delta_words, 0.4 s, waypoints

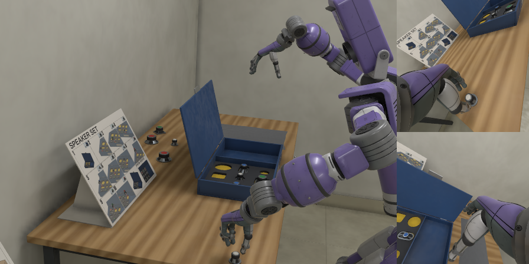R 289 375 1874, 0 100 0, -86 0 50, 96, tips 15 -12 123, 21 106 124, 4 106 125, -13 107 122. L 139 716 1131, 0 100 0, 61 0 -79, 37, tips 15 -21 124, 24 -73 125, 7 -73 125, -10 -41 66. Base. Camera 771, 1 32 95, 100 -4 0

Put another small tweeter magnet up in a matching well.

R right 0 L down 28 near 1 tipaway 0 close 20t500489500i500513500m500511500r500500499
